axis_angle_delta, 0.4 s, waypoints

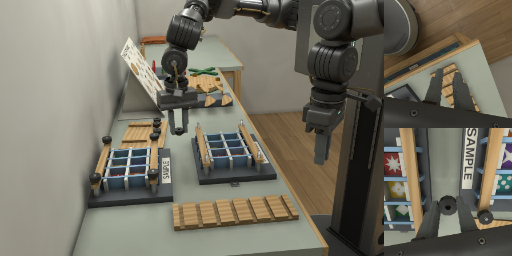R 612 -94 872, 0 0 -100, 99 -11 0, 27. L 440 310 922, 0 0 -100, 86 50 0, 17. Base. Camera 982 857 1304, -37 -85 -39, -91 41 -4

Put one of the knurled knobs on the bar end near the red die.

right position: -2.0 11.1 0.0; rotation: -0.50 -0.23 -0.83 0.6; gripper: 1.7
left position: 0.0 0.0 0.0
base: 0.0 0.0 0.0
